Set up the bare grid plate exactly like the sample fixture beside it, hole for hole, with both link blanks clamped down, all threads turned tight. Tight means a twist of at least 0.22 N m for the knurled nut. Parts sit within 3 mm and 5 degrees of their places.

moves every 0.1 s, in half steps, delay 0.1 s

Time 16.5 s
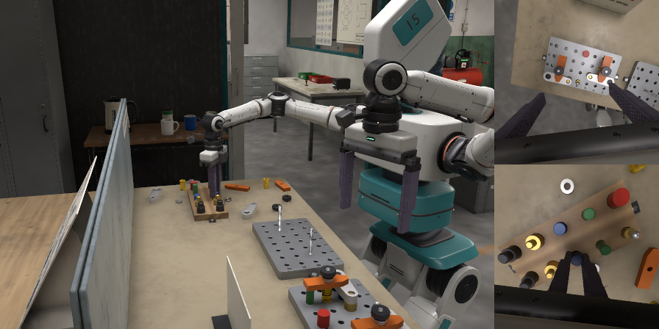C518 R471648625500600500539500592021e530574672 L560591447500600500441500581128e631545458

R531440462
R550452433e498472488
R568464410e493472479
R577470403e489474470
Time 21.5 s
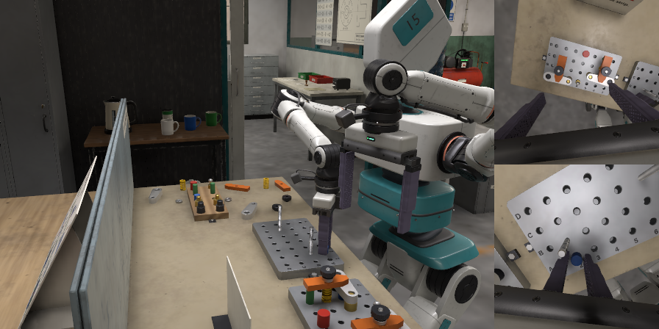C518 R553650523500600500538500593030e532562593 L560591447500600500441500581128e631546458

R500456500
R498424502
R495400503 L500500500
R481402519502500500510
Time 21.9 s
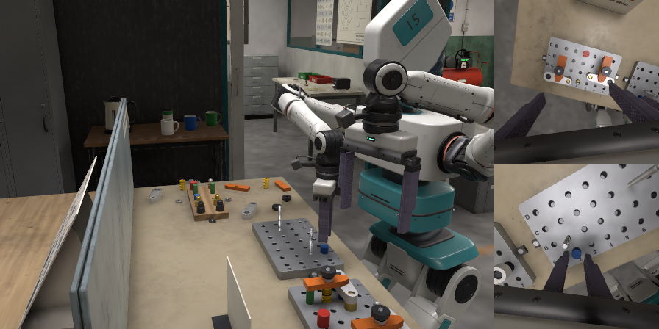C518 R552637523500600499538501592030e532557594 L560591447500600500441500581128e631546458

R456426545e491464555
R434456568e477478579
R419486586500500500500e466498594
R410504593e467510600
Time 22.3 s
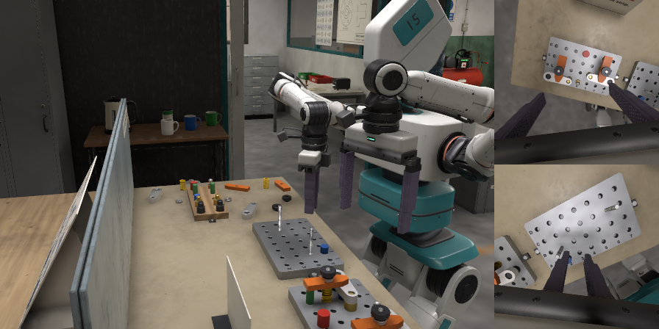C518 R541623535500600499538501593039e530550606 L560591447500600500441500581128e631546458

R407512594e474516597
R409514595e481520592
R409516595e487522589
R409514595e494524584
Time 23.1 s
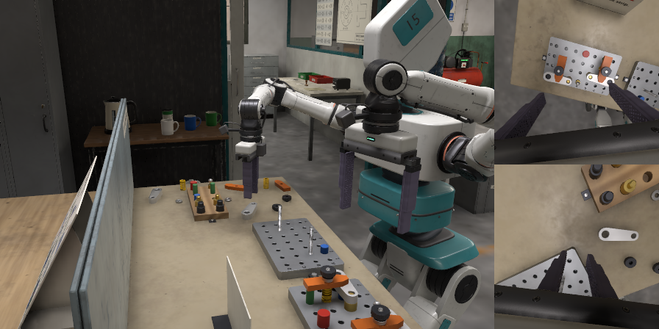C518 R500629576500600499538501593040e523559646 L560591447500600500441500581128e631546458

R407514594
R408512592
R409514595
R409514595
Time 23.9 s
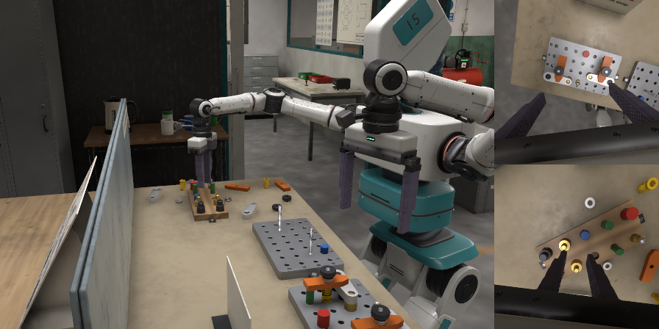C518 R461635617501600499538500592040e524569659 L560591447500600500441500581128e631546458

R474534524e493510491
R491528503e496508497
R498516500e498508502
Re500502502
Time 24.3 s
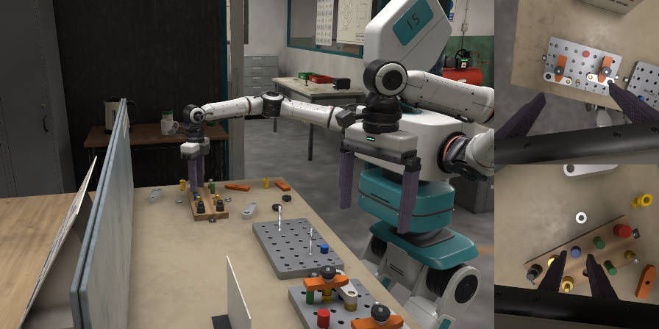C518 R456642622500600500538500593040e523572656 L560591447500600500441500581128e631545458

hold
hold
R496518497
R496538497
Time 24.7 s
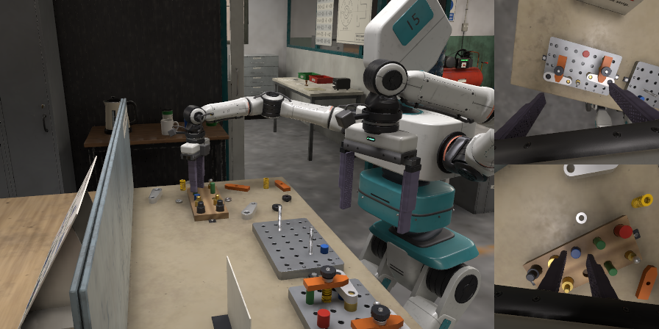C518 R456642622500600500538500592040e523572657 L560591447500600500441500581128e631546458

R498540498
R498530500500500500460
R500516500
hold
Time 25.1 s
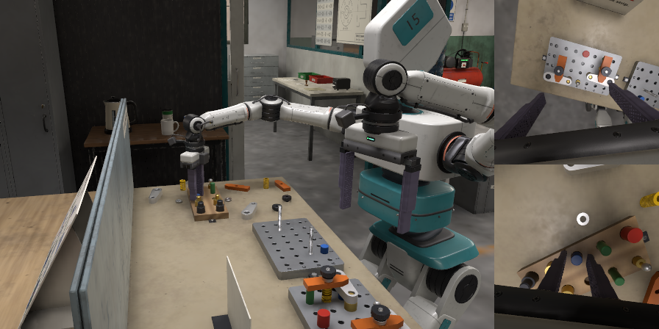C518 R455650622500600500538500592040e522575656 L560591447500600500441500581128e631545458

hold
R500500500
hold
R500496500
R500474500
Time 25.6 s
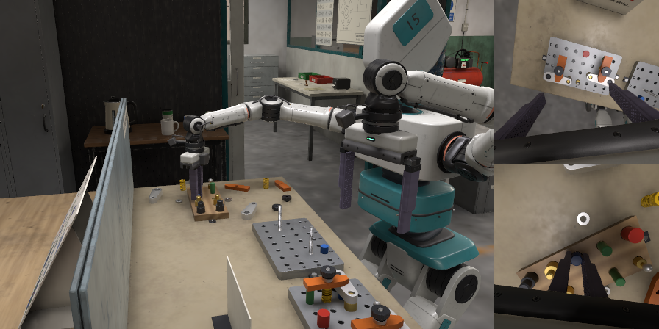C518 R455650622500600500538500593021e522575656 L560591447500600500441500581128e631545458

R502450498
R516440486
R535444473
R563456452
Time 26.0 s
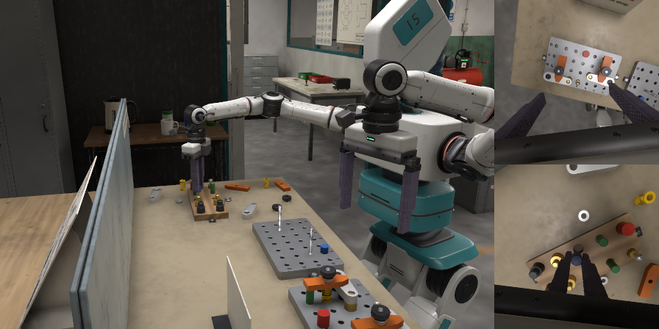C518 R458640620499600500538500592021e523572657 L560591447500600500441500581128e631545458

R586470433
R596478425e512476514
R598482421
R600484421
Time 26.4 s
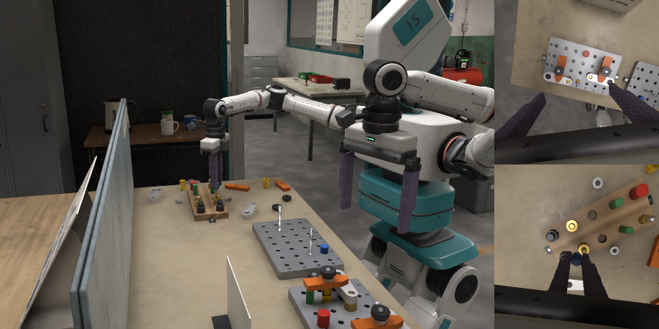C518 R476633605499600500538500592021e526566662 L560591447500600500441500581128e631546458

R600484421
R598482421
R598484421e494474465
R600484421e493472456
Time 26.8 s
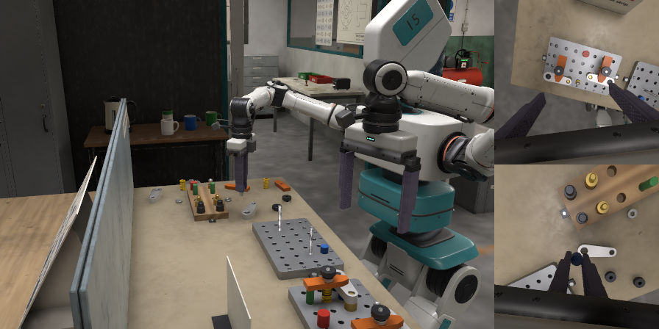C518 R498629588499600500538500592021e526563659 L560591447500600500441500581128e631546458

R600482419e494470448
R600484421e494472440
R596488423e495472434
R589500428e497478433
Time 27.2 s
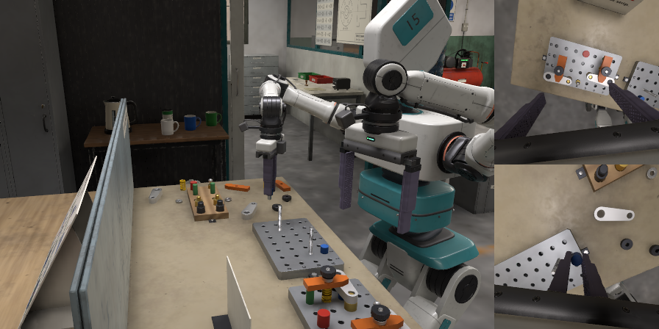C518 R520626571499600500538500592021e525556648 L560591447500600500441500581128e631546458

R577516440e498488437
R549542461
R521564483
R505568495
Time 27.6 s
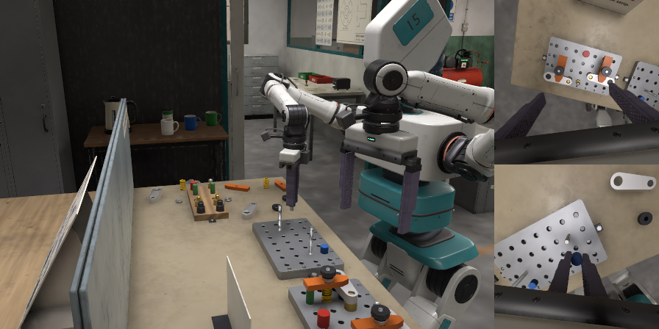C518 R534632560499600501538500592021e524553634 L560591446500600500441500581128e631546458

R500556500
R500532500
hold
hold
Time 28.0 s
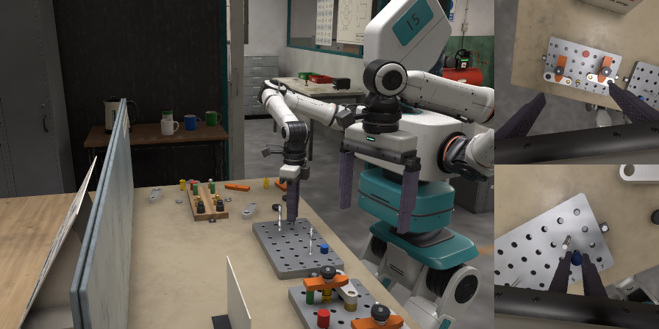C518 R534642560500600500538500592021e522559632 L560591447500600500441500581128e631546458

hold
R500508500
R498516500
R500522500
R500524500
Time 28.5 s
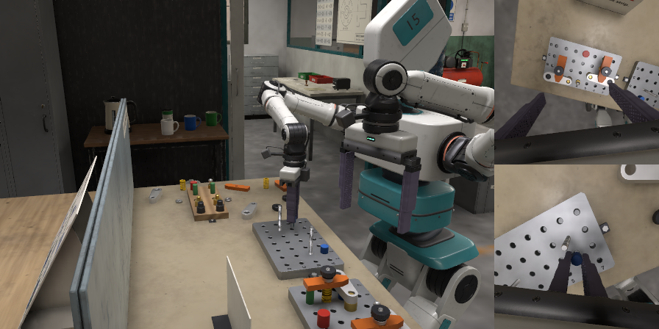C518 R534644560500600500538500592021e521560632 L560591447500600500441500581128e631546458

R500524500
R500520500e499502496
R500512500
hold
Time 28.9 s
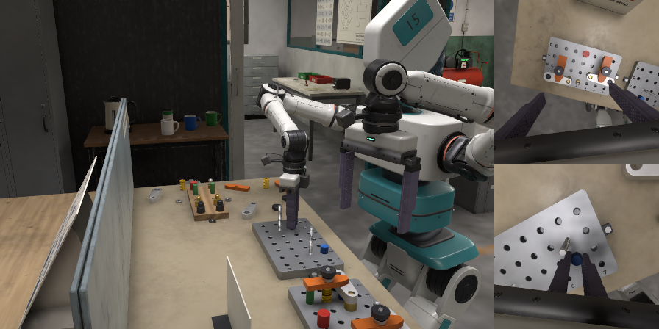C518 R534649560500600500538500593021e521562631 L560591447500600500441500581128e631545458

hold
hold
R500502500500502500510
R500502500500502500509
R500502500500500500500
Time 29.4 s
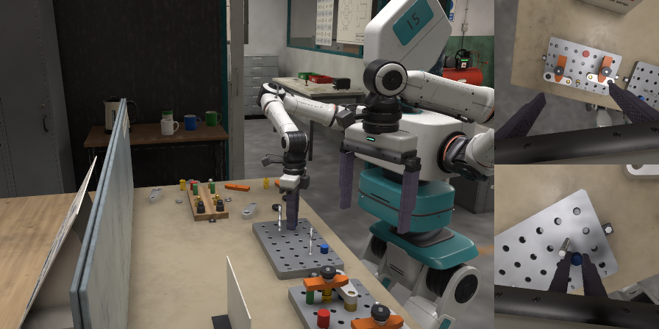C518 R534649560500600500538500592021e521561631 L560591447500600500441500581128e631545458

hold
hold
R500500500
R500484500
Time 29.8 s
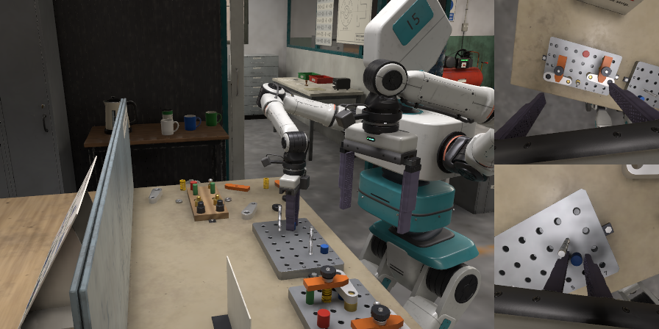C518 R534650560500600500538500592030e521561631 L560591447500600500441500581128e631545458

R500460500
R498434500
R500412500
R495412503
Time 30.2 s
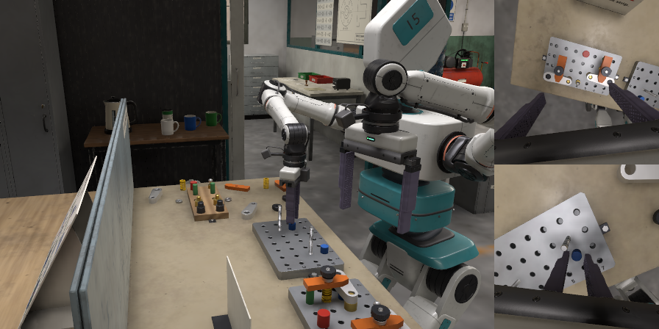C518 R534641560500600500539500592030e522558633 L560591447500600500441500581128e631545458

R486432510500502500500
R466460523500504500516e510486528
R438486543502508498500e505502545
R415504559500512498500e501518557
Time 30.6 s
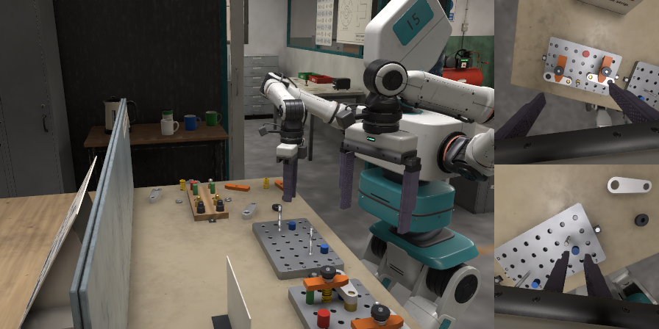C518 R530626562500600499540501592030e524553638 L560591447500600500441500581128e631546458

R404516567500514500500
R400520569502514502500
R400518567502512502500
R402520567502512500500
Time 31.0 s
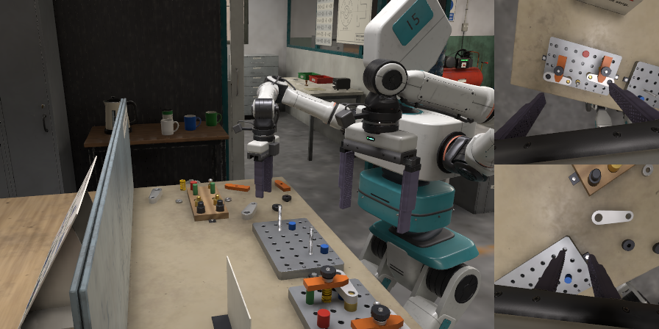C518 R510628576500600499549500587046e525558650 L560591447500600500441500581128e631545458

R401520569500514500500e503518529
R404520565500514502500
R409518562502512502500
R429520549502508502500
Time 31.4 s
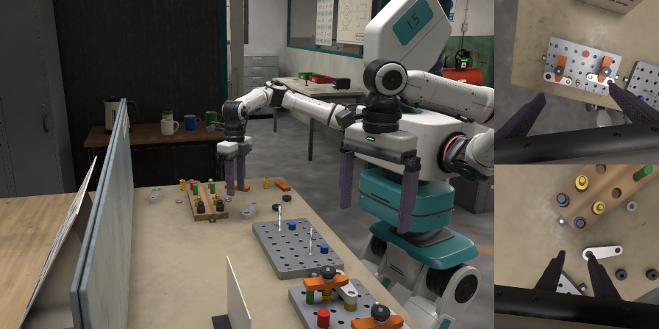C518 R488633591501600499557500582046e525563657 L560591447500600500441500581128e631545458

R457526527500506502500
R480522511
R493510503
hold
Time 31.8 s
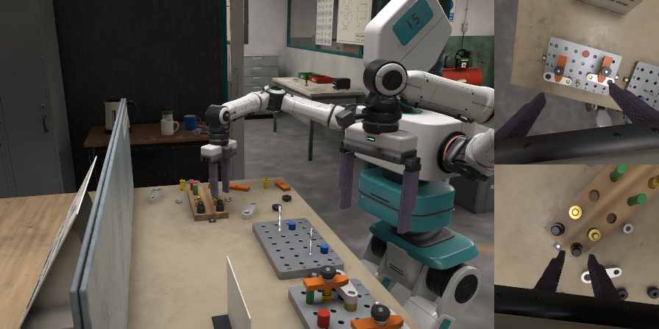C518 R478638598501600499561500579046e524567657 L560591447500600500441500581128e631545458

hold
hold
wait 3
R500520500
R498540500
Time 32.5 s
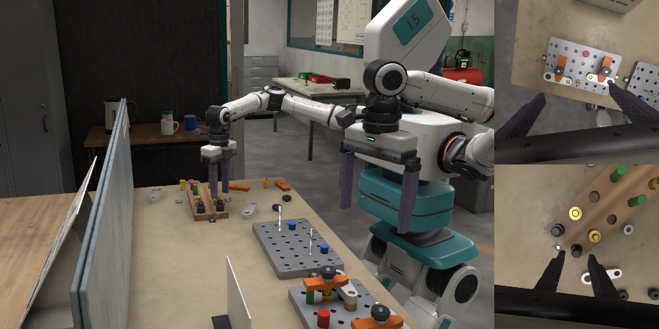C518 R477638598500600500561500579046e524566658 L560591447500600500441500581128e631545458

R498544500
R500538500
R500532500
R500526500500500500460
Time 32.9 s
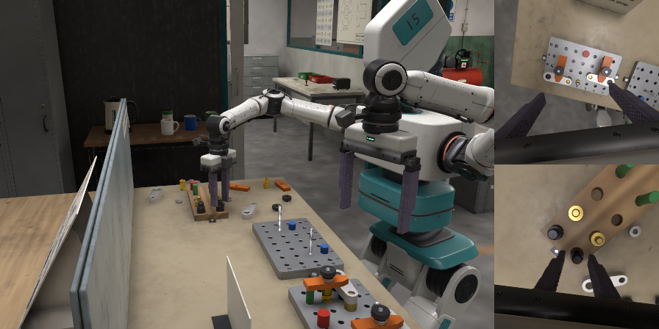C518 R477646598500600500561500579046e523570657 L560591447500600500441500581128e631545458

R500516498500500500460
R500506500500500500460
hold
R500498500500500500472
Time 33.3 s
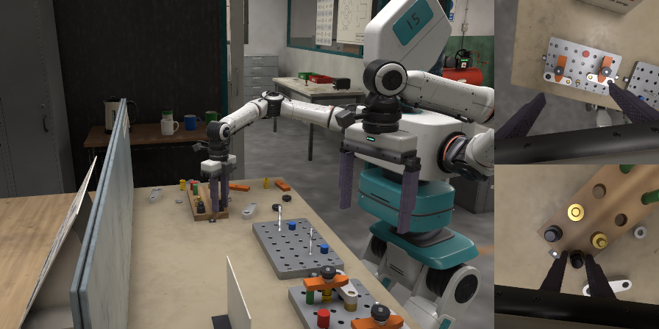C518 R477650598500600500561500579028e523571657 L560591447500600500441500581128e631545458

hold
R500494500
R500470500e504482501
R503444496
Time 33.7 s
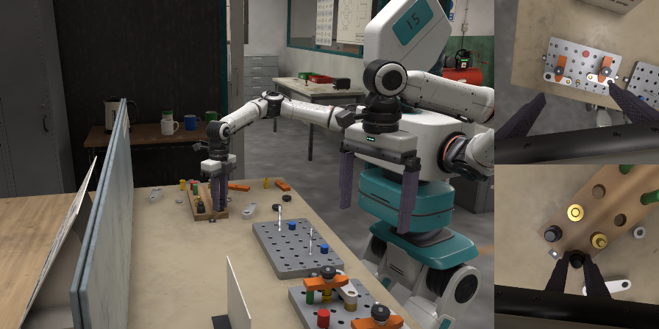C518 R477649599500600500561500579027e523571657 L560591447500600500441500581128e631545458

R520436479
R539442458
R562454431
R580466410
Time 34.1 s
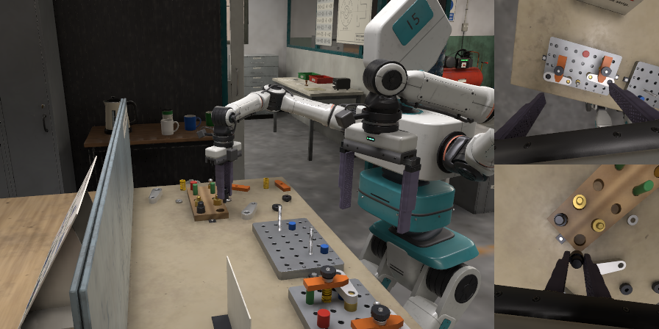C518 R483636592500600500561500579027e524566656 L560591447500600500441500581128e631545458

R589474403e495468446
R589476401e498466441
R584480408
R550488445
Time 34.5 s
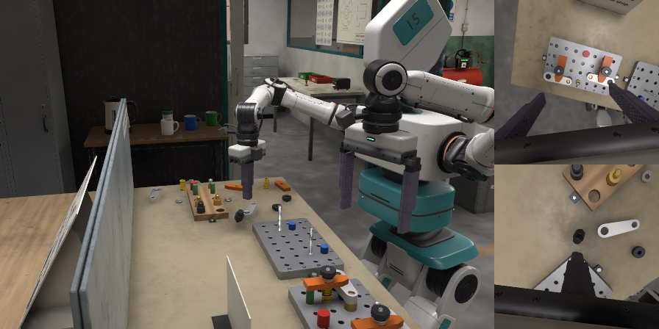C518 R503630571499600500561500579000e523559645 L560591447500600500441500581128e631545458

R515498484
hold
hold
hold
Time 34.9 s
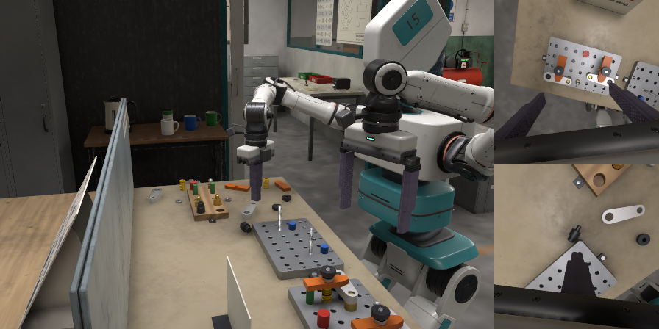C518 R507629566500600500561500579000e523557639 L560591447500600500441500581128e631545458

R491508505493512493540
R482520511485526483540
R471540517476542476540
R465554518470550473540
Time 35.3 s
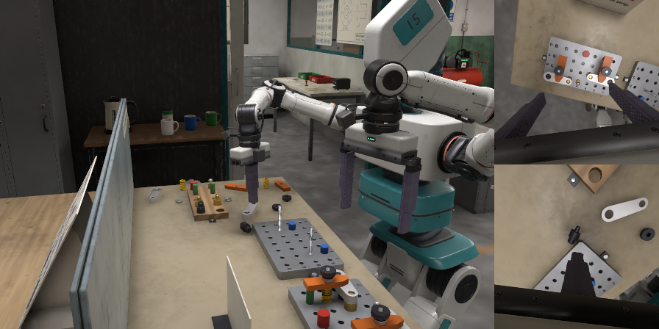C518 R504633568508599491571500570000e522560643 L560591447500600500441500581128e631545458

R467550517473542479540
R476536510480530489528
R489518504488514496500
R498506502496504499500
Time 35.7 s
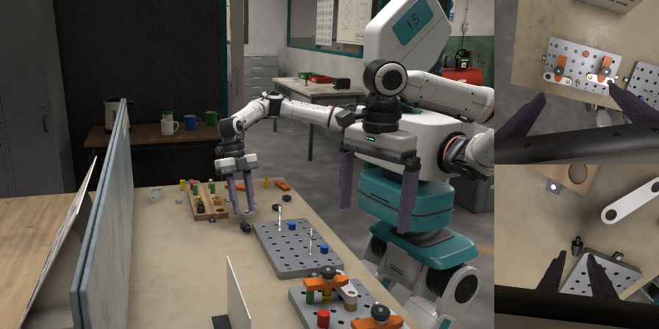C518 R498642571516594471588500547042e523571656 L560591447500600500441500581128e631545458

hold
hold
R500506498
R500516498
R500534500
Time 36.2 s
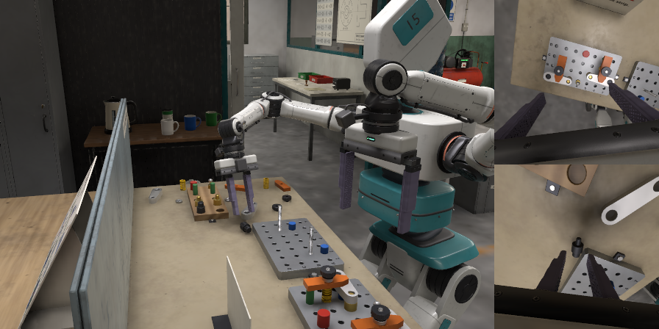C518 R498643571516594469588500547042e523572657 L560591447500600500441500581128e631545458

R500546500
R500544500
R500536500e497504493
R500526500e497502493
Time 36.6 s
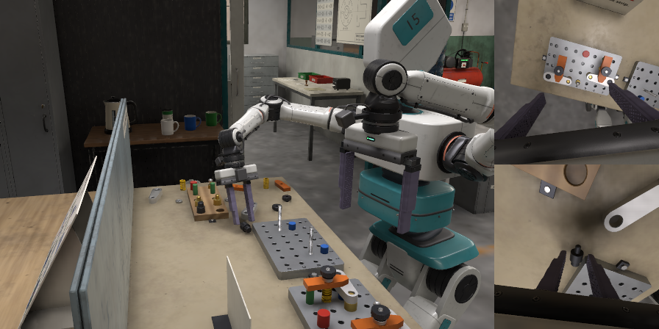C518 R498651571516594470588500547042e522576656 L560591447500600500441500581128e631545458

R500514500
hold
R500502500
hold
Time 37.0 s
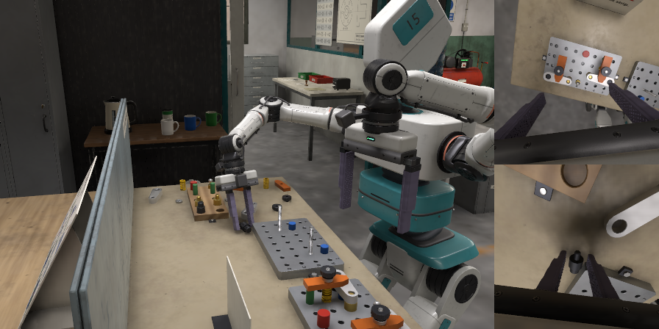C518 R498655571516594470588500547042e522576656 L560591447500600500441500581128e631545458

R500500500500500500460
R500500500500500500460
R500500500500500500460
hold
R500500500500500500465
hold
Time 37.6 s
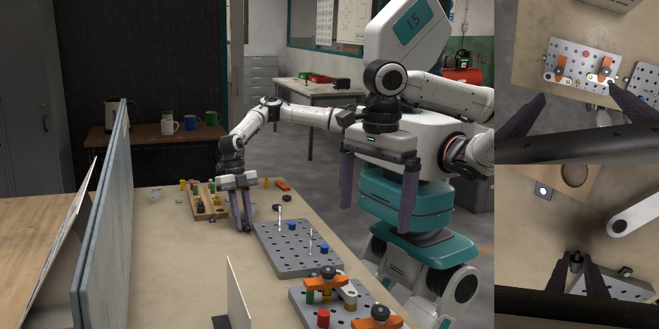C518 R498655571516594470588500547027e522576656 L560591447500600500441500581128e631545458

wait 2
R500476500
R496454497500498500500
R480448487500492500500
R462460473500486500500
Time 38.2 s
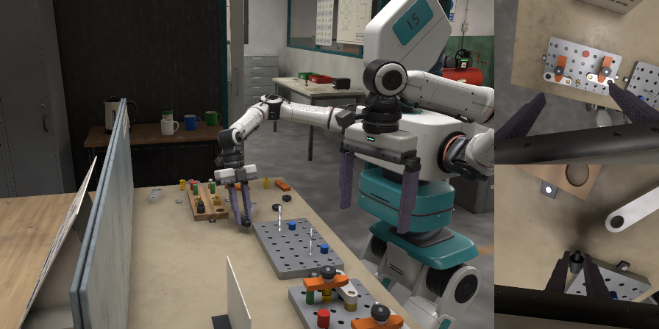C518 R497649570516594470588500548027e522574656 L560591447500600500441500581128e631545458

R442480460500478500500
R429498452500472500500
R436514457500476500500
R453526468500482502500
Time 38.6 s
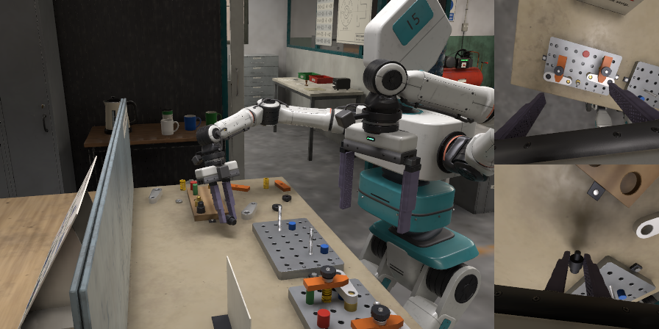C518 R484646561523594473578499563027e518575639 L560591447500600500441500581128e631545458

R473532481499490504500
R489534494
R498530500
R502524502500500500500
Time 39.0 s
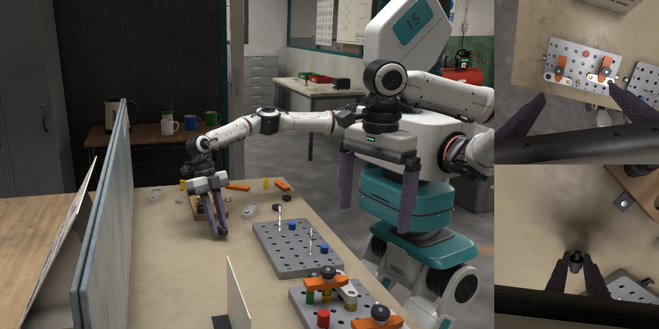C518 R479653558523594475574500567027e518581627 L560591447500600500441500581128e631545458

R500514500
hold
hold
hold
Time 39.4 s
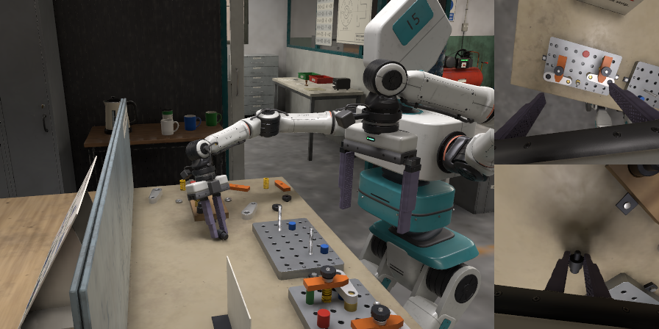C518 R479655558523594475574500568027e517582626 L560591447500600500441500581128e631545458

R500500502500500500513
hold
R500500500
hold
R500492500
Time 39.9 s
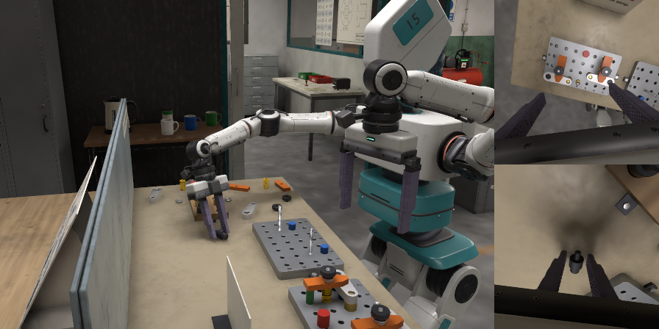C518 R479655558523594475574500568040e517582627 L560591447500600500441500581128e631545458

R500470500
R500450500507500505500
R502452498523500522500
R502468498541500537503e511430469
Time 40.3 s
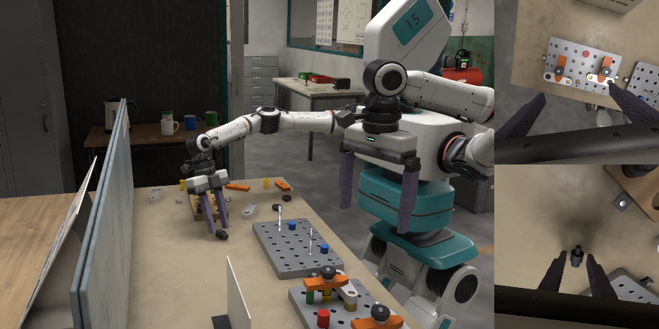C518 R479649558522595477574500567040e518579627 L560591447500600500441500581128e631545458

R502484498553500547500
R502494498562500555500
R502498498566500557500
R501494496562500555500
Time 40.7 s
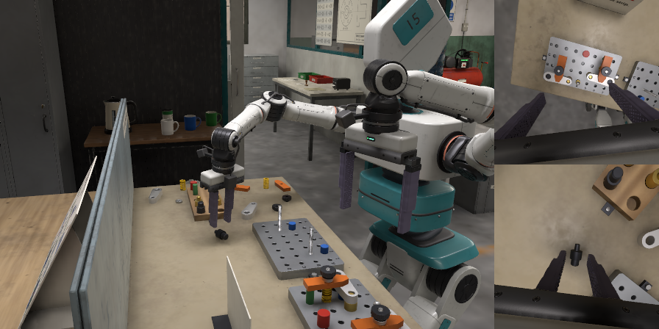C518 R480645558487598514574500568043e522565614 L560591447500600500441500581128e631545458

R501496496545500544500
R502502498530500529500
R502502500514500512500
hold
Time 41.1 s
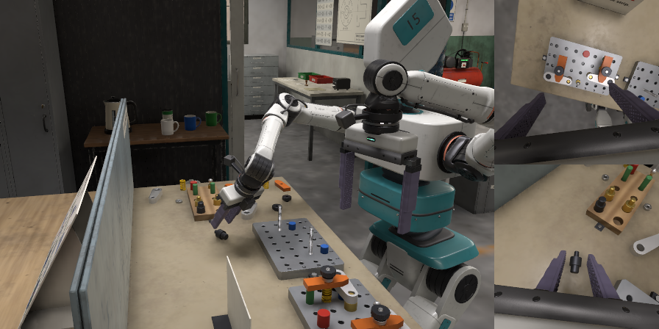C518 R480644557457578546574501567043e530566593 L560591447500600500441500581128e631545458

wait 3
R500502500
hold
R500502502
hold
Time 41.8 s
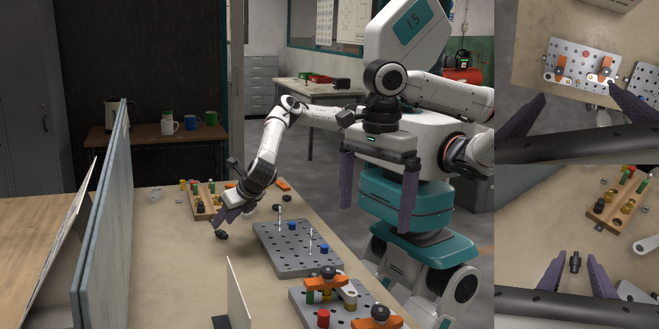C518 R480645557457577547574500567043e530566592 L560591447500600500441500581128e631545458

hold
R500506498
R500514498
R500526498
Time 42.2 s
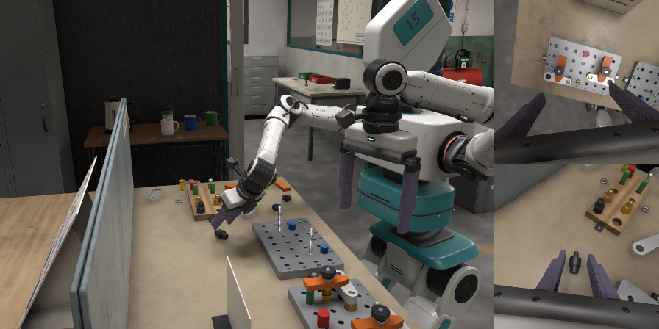C518 R480645557457577547574500567043e530567592 L560591447500600500441500581128e631545458

R500534500e494528501
R502534500e492532501
R500528500
R500520500
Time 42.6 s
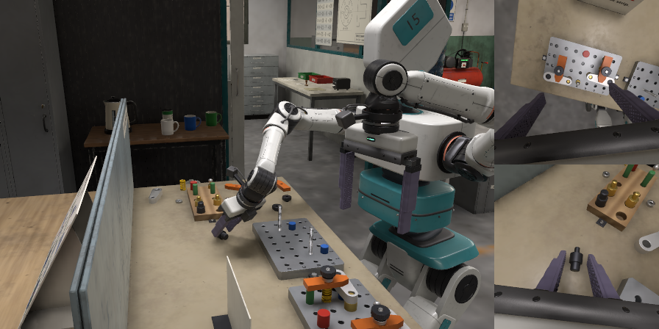C518 R480652557457577547574500567043e529572592 L560591447500600500441500581128e631546458

R500512500
hold
R500502498
R500500498500498500460
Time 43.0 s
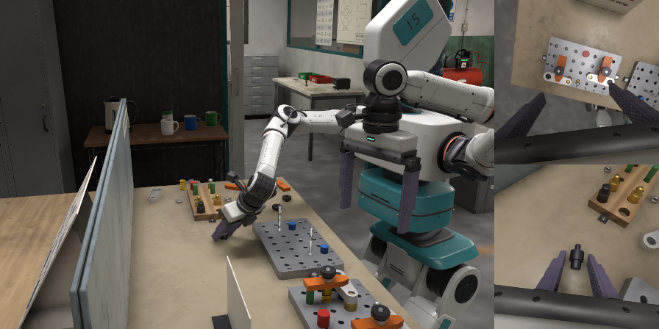C518 R480655557457577547574500567043e529574591 L560591447500600500441500581128e631545458

R500500500500498500460
R500500502500500500460
hold
R500500500500500500462
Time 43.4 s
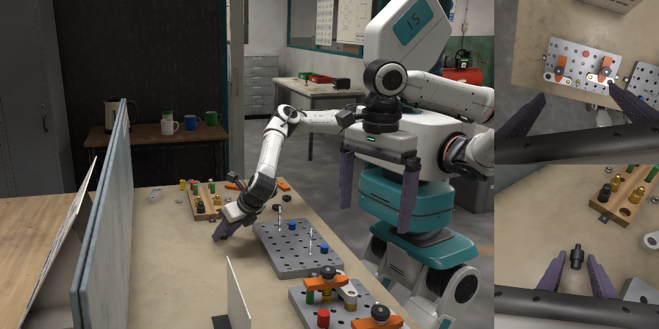C518 R480655557456577547573500568038e529574591 L560591447500600500441500581128e631545458

hold
hold
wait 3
R500472500
R504444499498502498500
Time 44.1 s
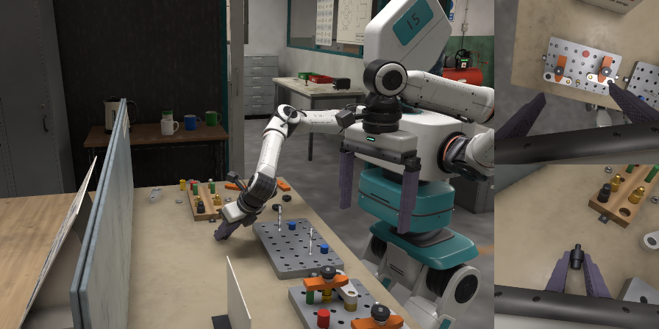C518 R480655557456577547573500568027e529574592 L560591447500600500441500581128e631545458

R520426489491506492500
R542422479482512485500
R577438462468522474500
R606458445453530466500
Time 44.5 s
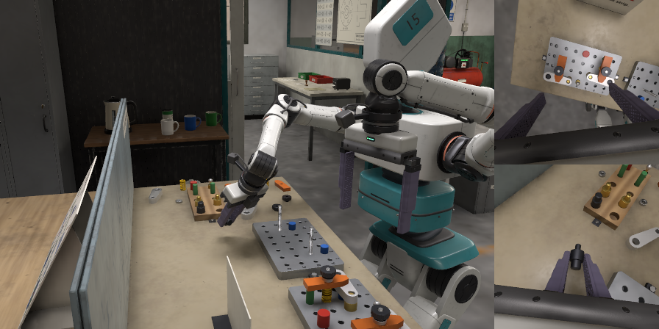C518 R485640554463582543576501565027e529565595 L560591447500600500441500581128e631545458

R618468436445534465500
R619468432441534464500
R617466428436534467500e478490582
R616464426434536473500
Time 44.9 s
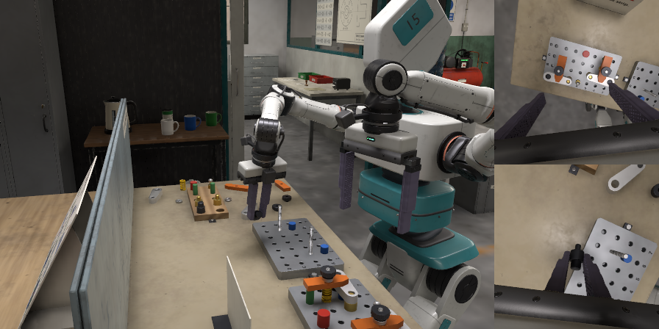C518 R510632541493599511590501544027e525560608 L560591447500600500441500581128e631545458

R616462426433536477500
R611460427434534481500
R600462433437532488500
R589464440441528490500
